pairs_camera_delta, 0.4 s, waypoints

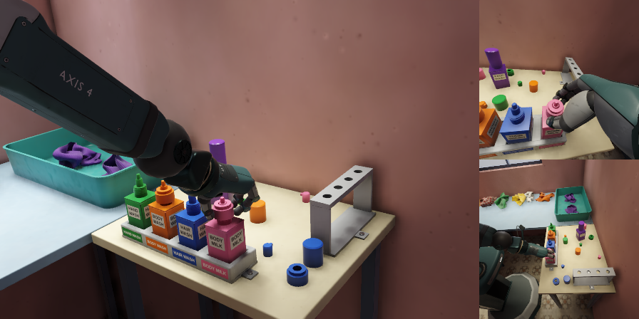R -28 86 768, -13 65 75, 92 -20 34, 32, tips 14 23 124, 24 70 126, 7 70 124. Base. Camera 1269, -7 -93 -35

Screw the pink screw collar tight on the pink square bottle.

position x=-1 y=-2 z=+2 rotation rx=-25.6 ry=-24.4 rz=-32.0 grip=+6 thumb thumb_x=-1 thumb_y=-2 thumb_z=+0 index index_x=+0 index_y=+4 index_z=+0 middle middle_x=+0 middle_y=+3 middle_z=+0 | base forward=+0 left=+0 turn_left=+0.0
